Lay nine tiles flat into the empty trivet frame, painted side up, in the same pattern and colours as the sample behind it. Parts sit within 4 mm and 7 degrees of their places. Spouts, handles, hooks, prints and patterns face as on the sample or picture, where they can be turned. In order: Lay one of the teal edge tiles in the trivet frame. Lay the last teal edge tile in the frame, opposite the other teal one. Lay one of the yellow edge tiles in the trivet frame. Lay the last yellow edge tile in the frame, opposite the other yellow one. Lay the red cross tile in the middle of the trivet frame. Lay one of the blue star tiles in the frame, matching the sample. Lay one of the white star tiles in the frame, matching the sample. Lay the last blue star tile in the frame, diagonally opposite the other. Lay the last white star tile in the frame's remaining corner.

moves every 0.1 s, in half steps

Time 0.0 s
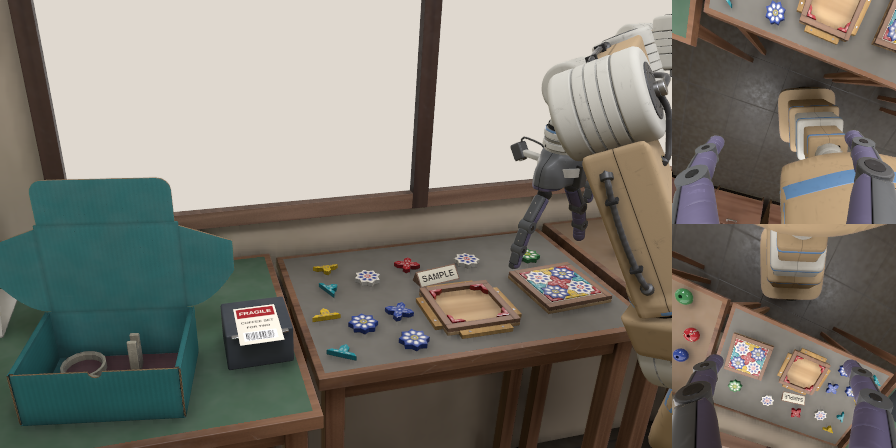C525 R622600504500600500420500439126t500426646i500574647e677541488 L581605456500600500580500561126t500575646i500426647e570538400

R504498499 L504498499
R504494499 L504494499
R504486499e498490500 L504486499e495492507
R504474499e498476502 L504472499e490482510
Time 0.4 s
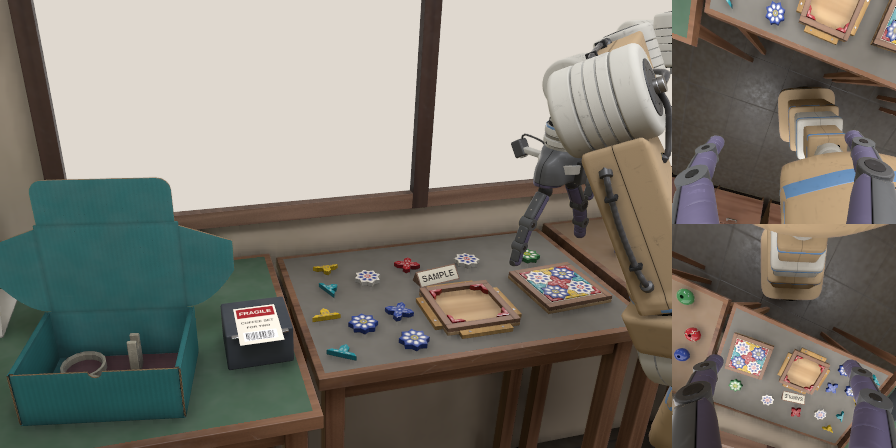C525 R622598504500600500420500439126t500426646i500574647e677540488 L581603456500600500580500561126t500575646i500426647e570538401

R504462499e496466501 L502462500e490470510
R504454499e495462495 L502454500e496464509
R504446499e495460487 L504444499e502458510
R504446499e495460487 L504446499e504458507
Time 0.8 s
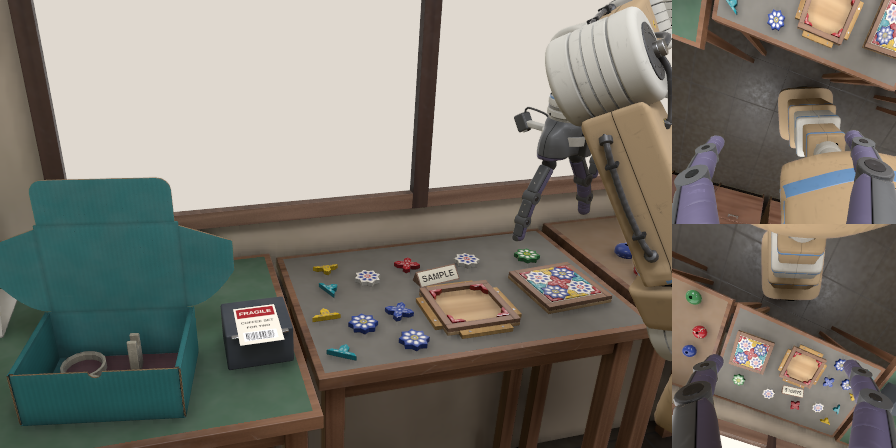C525 R622589504500600500420500439126t500426646i500574647e677532486 L581594456500600500580500561126t500575646i500426647e569530402

R504452499e497460495 L504454499e503458505
R502458500e496462501 L504458499e501460504
R502456500e496462499 L504454499e503458503
R504456499e498460500 L504456499e503458503
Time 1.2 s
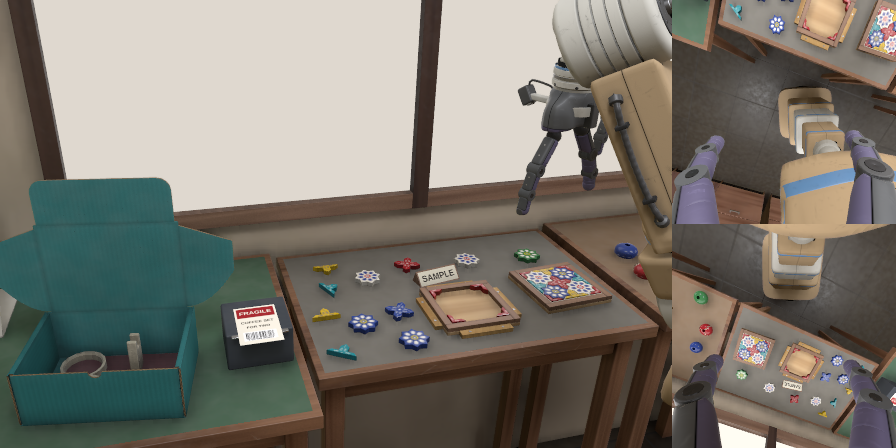C525 R622579504500600500420500439126t500426646i500574647e677523485 L581584456500600500580500561126t500575646i500426647e570520402

R504458499e498462500 L504458499e500460502
R504456499e496462501 L504456499e503458503
R504458499e496462501 L502456500e501460504
R504458499e498460502 L502458500e501460504
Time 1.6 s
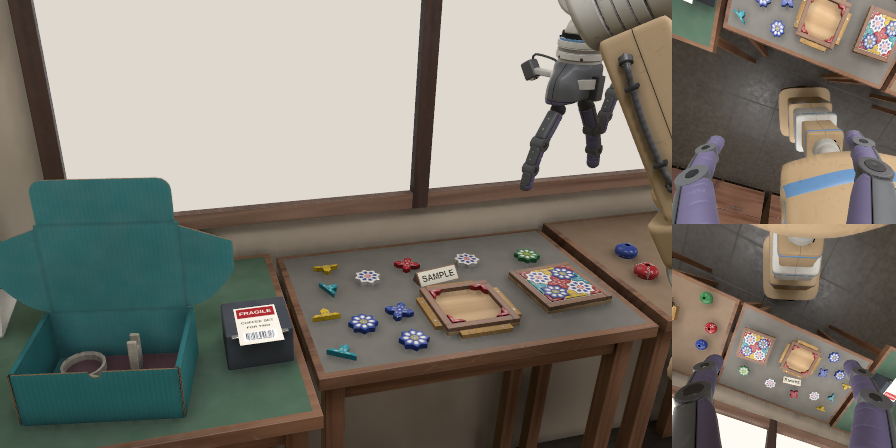C525 R622569504500600500420500439126t500426646i500574647e677514484 L581574456500600500580500561126t500575646i500426647e570511402

R504456499e498460500 L504456499e501458504
R504458499e496462501 L504456499e501458504
R504458499e496462501 L504456501e501458504
R504456499e498460500 L504456501e501460504
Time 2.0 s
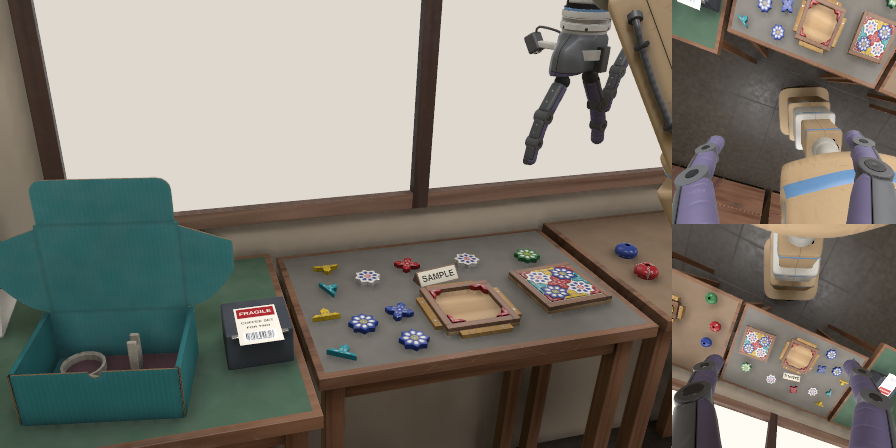C525 R622561504500600500420500439126t500426646i500574647e677505484 L581566456500600500580500561126t500575646i500426647e570502402

R504458501e499460504 L504458499e498460502
R504470499e499462515 L504468499e491464504
R504484499e499476515 L504482499e491478504
Re499492506
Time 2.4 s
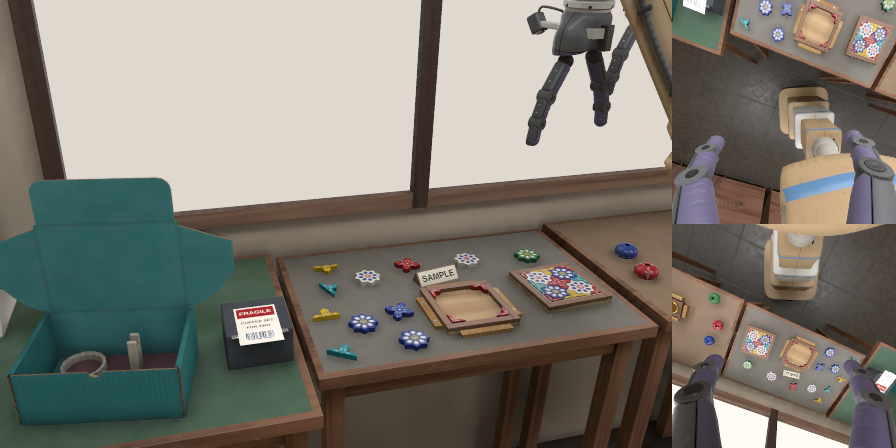C525 R622555504500600500420500439126t500426646i500574647e677497486 L581560456500600500580500561126t500575646i500426647e569495403

hold
hold
hold
hold
B500500499
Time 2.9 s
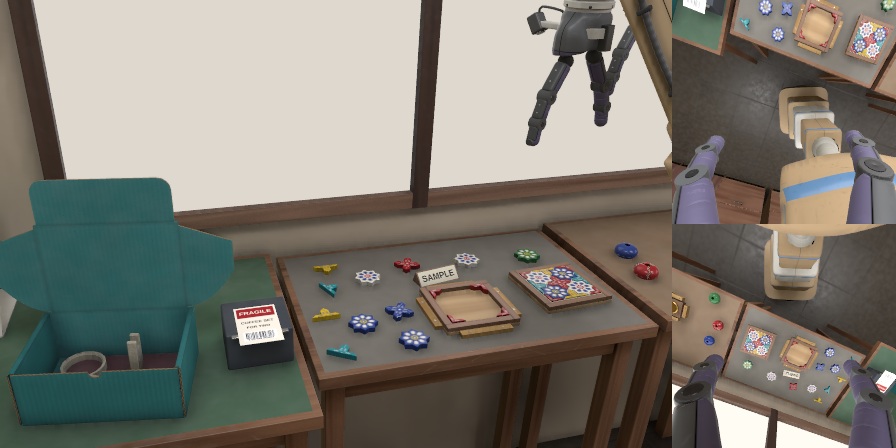C525 R622555504500600500420500439126t500426646i500574647e677497486 L581560456500600500580500561126t500575646i500426647e569495402

B501502493
B502504484
L502498500 B504507474
B505509465
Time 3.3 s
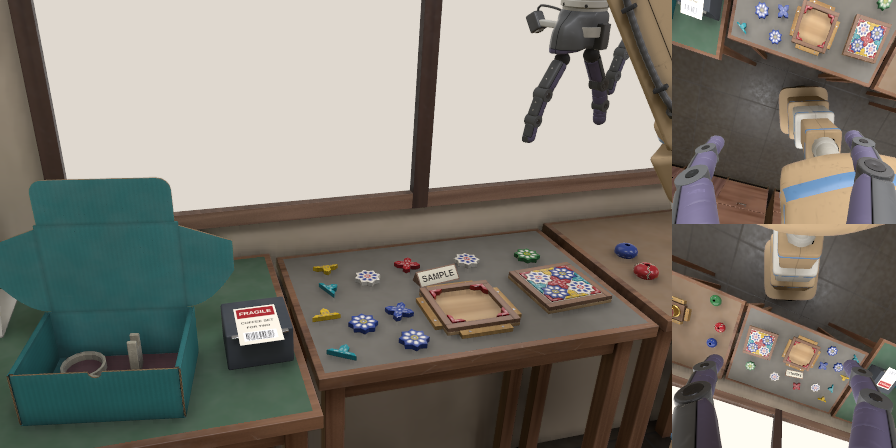C525 R624555506500600500418500443126t500426646i500574647e678497485 L581560459500600500582500557126t500575646i500426647e566495406

B507512455
B508514447
B509515440
B510516435
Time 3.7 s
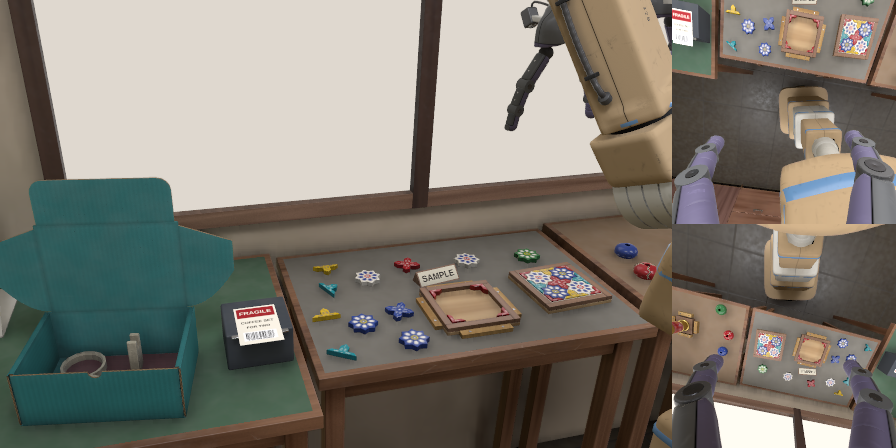C525 R629555510500600500410500456126t500426646i500574647e680497482 L580560471500600500590500544126t500575646i500426647e557495421

B511518430
B512519426
B512520421
B512520421
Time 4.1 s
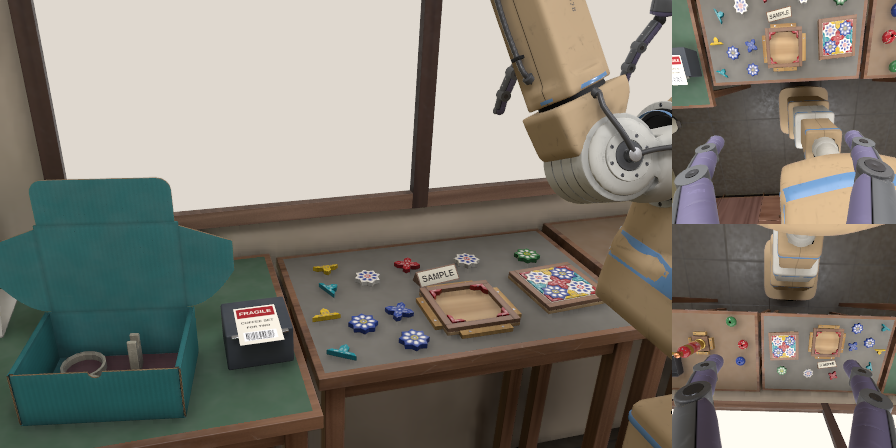C525 R639555515500600500403500478126t500426646i500574647e682497476 L582560488500600500597500522126t500575646i500426647e549495444

B513520420
B513521418
B513520420
B512519423
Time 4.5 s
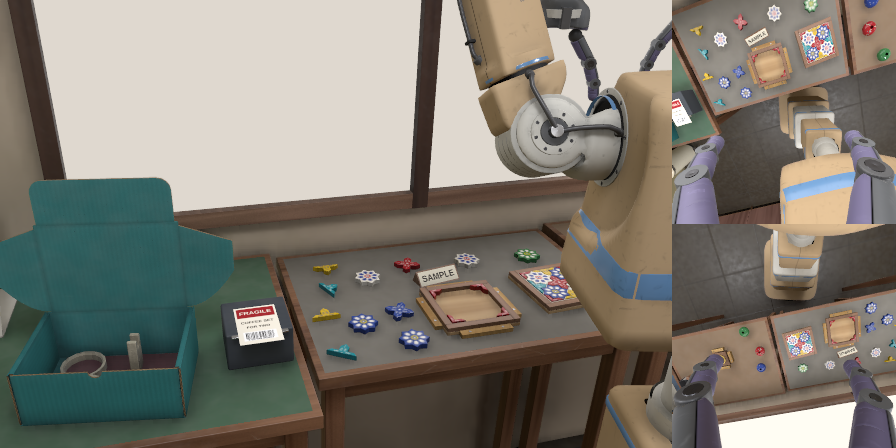C525 R649555518500600500400500499126t500426646i500574647e682497470 L587560504500600500600500501126t500575646i500426647e546495471

B511518428
B510517434
B509516440
B508514445
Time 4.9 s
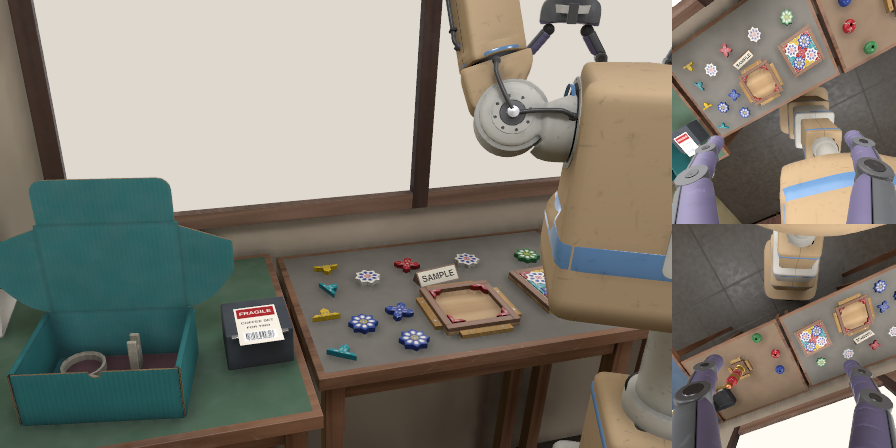C525 R660555518500600500402500522126t500426646i500574647e682497464 L597560519500600500598500478126t500575646i500426647e548495493

B507511455
B506510462
B504508472
B503505481
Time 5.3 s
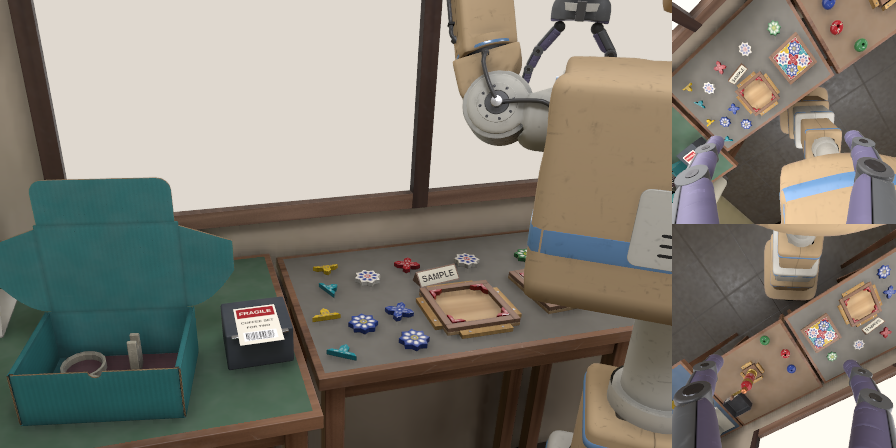C525 R666555518500600500406500533126t500426646i500574647e681497461 L603560526500600500594500467126t500575646i500426647e552495506

B502502491
hold
R503498495
hold
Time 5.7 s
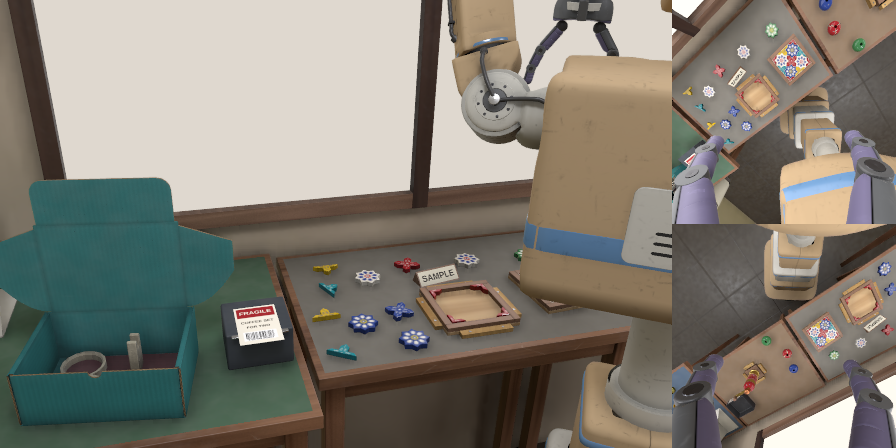C525 R667555517500600500406500535126t500426646i500574647e681497461 L604560526500600500594500465126t500575646i500426647e552495508

hold
hold
hold
hold
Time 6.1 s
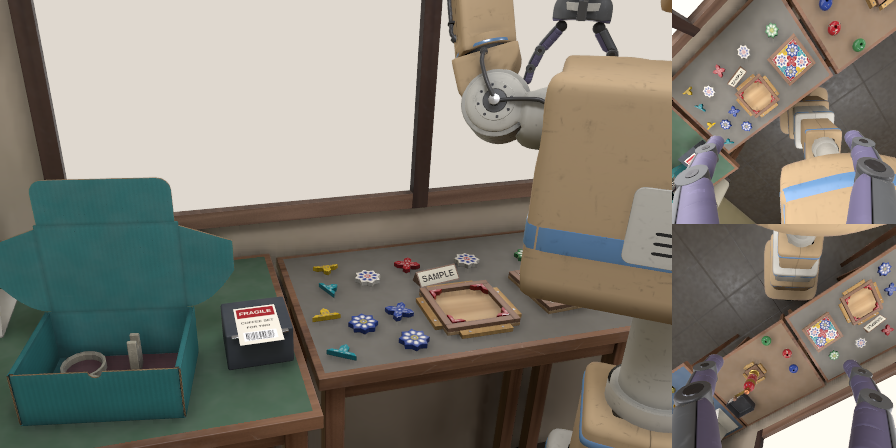C525 R667555518500600500406500535126t500426646i500574647e681497461 L604560526500600500594500465126t500575646i500426647e552495508

hold
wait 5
L493568495500492500500t500498500i500502500e473520525
L482636492500480500500t500488500i500512500e457544555
L465652492500462500500t500488500i500512500e456560568
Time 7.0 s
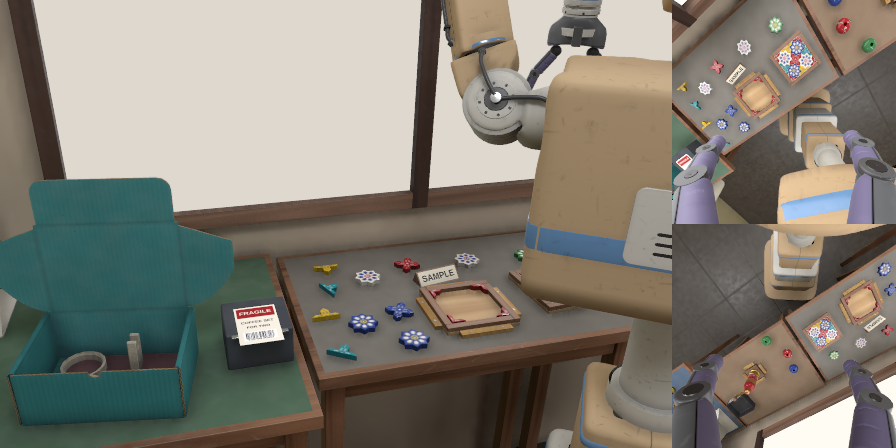C525 R667555517500600500406500535126t500426646i500574647e681497461 L602574526499600500596501472124t500571646i500430647e548499513

L457640500500444498500t500490500i500511500e464566566
L461626525500432498500t500493500i500511500e474572565
L467610551502428498500t500494500i500511500e484576563
L456598557502426500500t500495500i500511500
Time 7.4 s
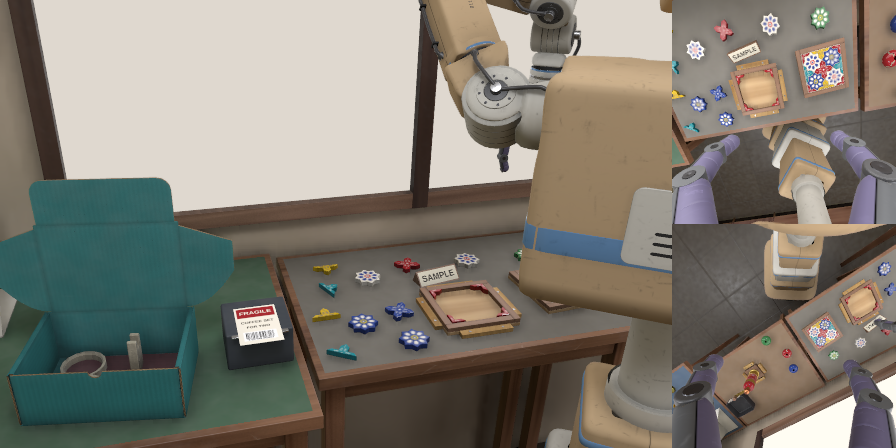C525 R666555518500600500406500535126t500426646i500574647e681497461 L594602532500600499598500518096t500558647i500445647e542514527

L438592551502424500500t500494499i500511499
L417584540502424500500t500493500i500511495
L402578529502424502500t500492500i500512490
L389572515502424502500t500492500i500513485
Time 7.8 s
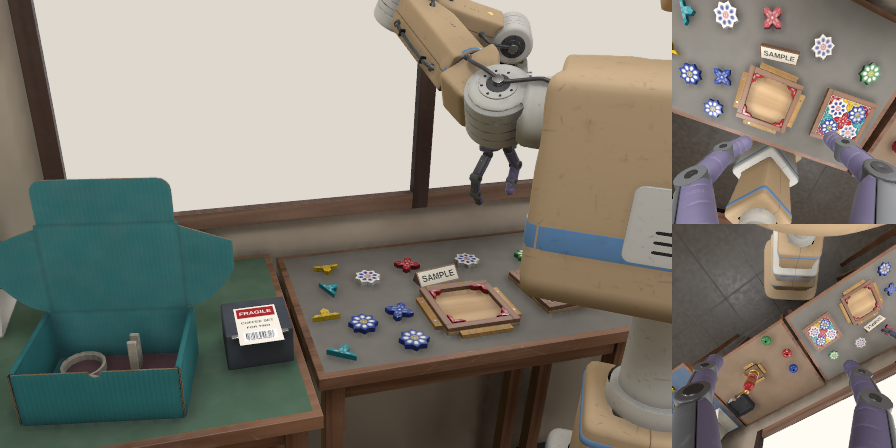C525 R666555518500600500406500535126t500426646i500574647e681496461 L577622541501600499573500568073t500550646i500460642e529530531

L374570504502422502500t500492496i500511488e394570459
L366566488502424502500t500492493i500510493e385584436
L364562472502426502500t500492490i500510498
L366560451500426502500t500488488i500505500
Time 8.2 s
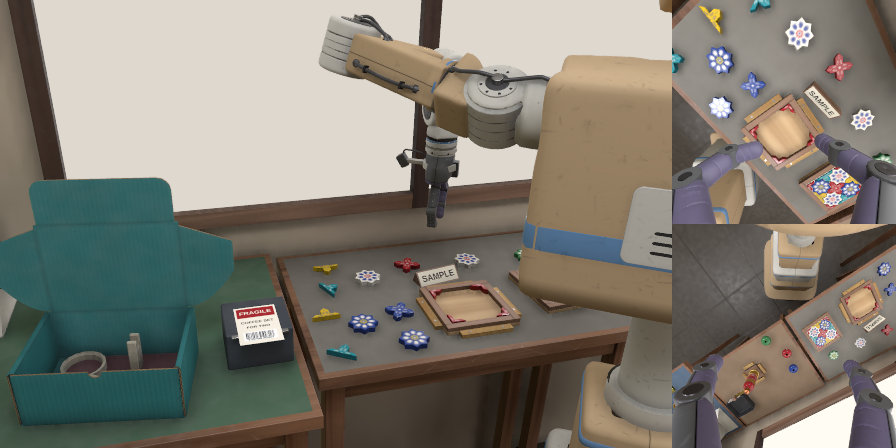C525 R666555518500600500406500535126t500426646i500574647e681496461 L549637540501600500525500597048t500539639i500474631e505548518

L370560433500424502500t500490491i500505500
L383556418500424502500t500492494i500504500e432584358
L398554406500424502500t500495498e454528363
L418550402501424504500t500495499i500502500e471482382
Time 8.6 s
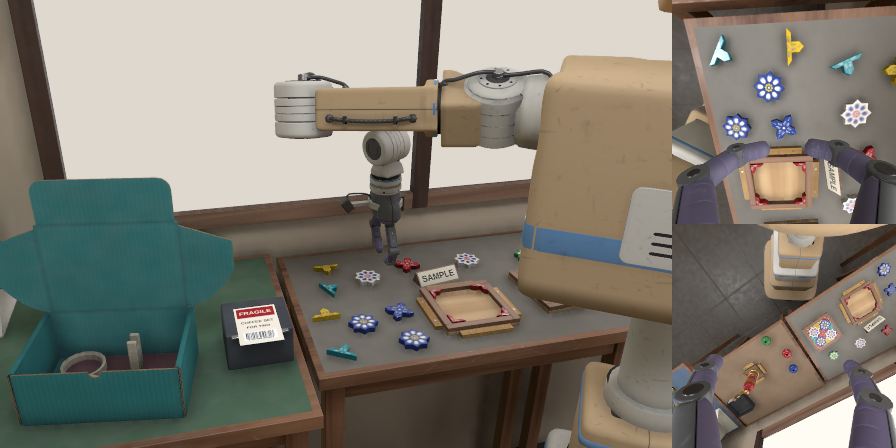C525 R666555517500600500406500535126t500426646i500574647e681497461 L523651523502600500468501595032t500528630i500479631e489564487

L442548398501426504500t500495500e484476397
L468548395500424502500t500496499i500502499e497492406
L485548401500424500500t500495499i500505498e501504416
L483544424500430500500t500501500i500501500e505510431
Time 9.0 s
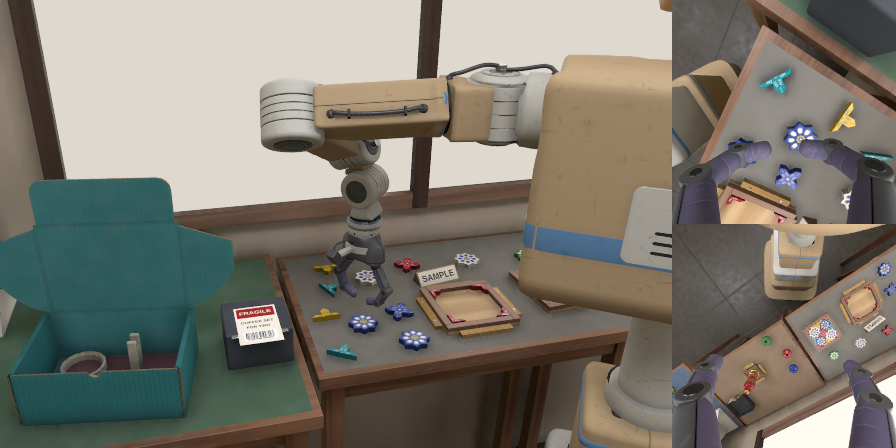C525 R667555517500600500406500535126t500426646i500574647e681497461 L515660504500600500426500567025t500523629i500480630e488561466

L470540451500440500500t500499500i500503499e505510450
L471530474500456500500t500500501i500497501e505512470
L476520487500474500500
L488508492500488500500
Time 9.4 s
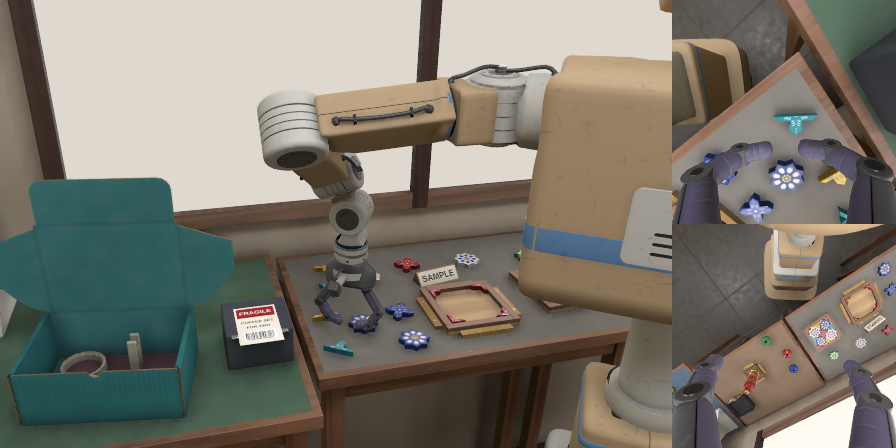C525 R666555518500600500406500535126t500426646i500574647e681497461 L508669495500600500405500532024t500521630i500481630e489563459

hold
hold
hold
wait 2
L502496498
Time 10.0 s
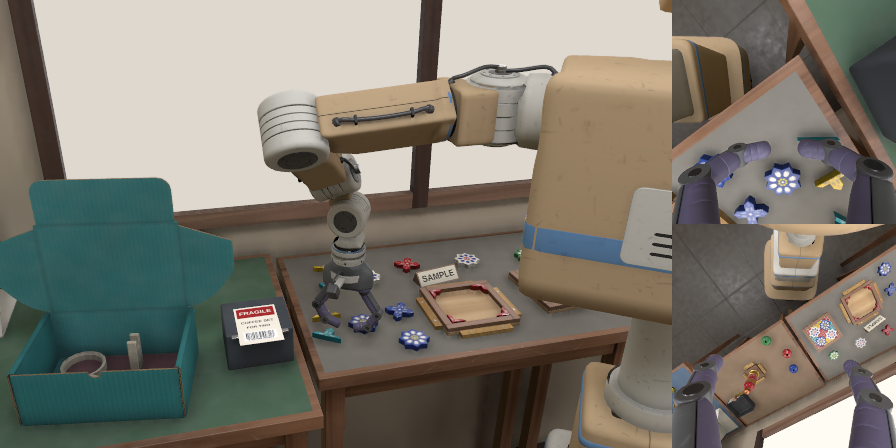C525 R666555518500600500406500535126t500426646i500574647e681497461 L508670495500600500405500530025t500521630i500480630e489564458

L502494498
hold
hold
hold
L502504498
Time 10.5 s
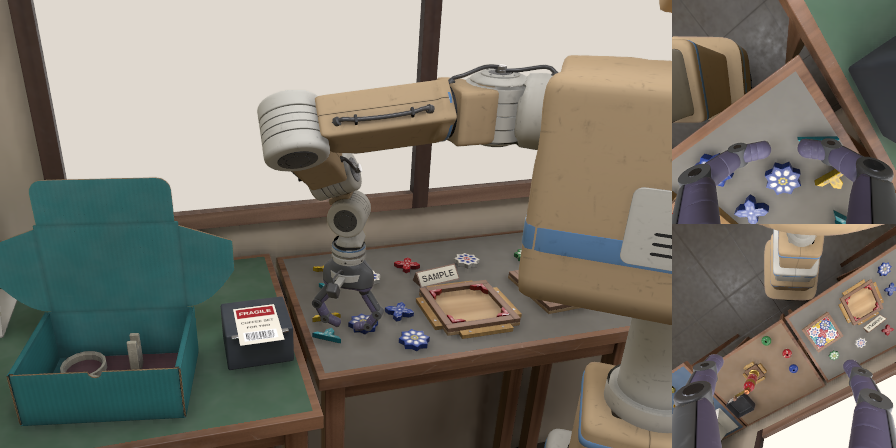C525 R666555517500600500406500535126t500426646i500574647e681497461 L508669495500600500405500530025t500521630i500480630e489563458

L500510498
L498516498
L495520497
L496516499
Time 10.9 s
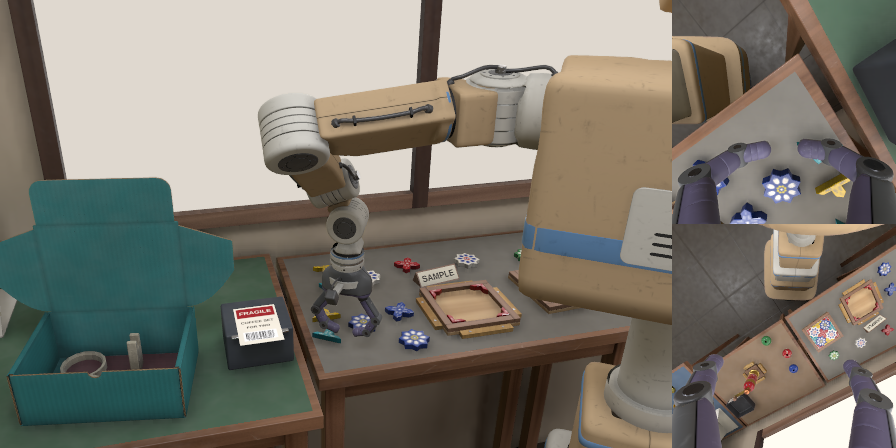C525 R666555518500600500406500535126t500426646i500574647e681497461 L508673495500600500405500530025t500521630i500480630e489565459

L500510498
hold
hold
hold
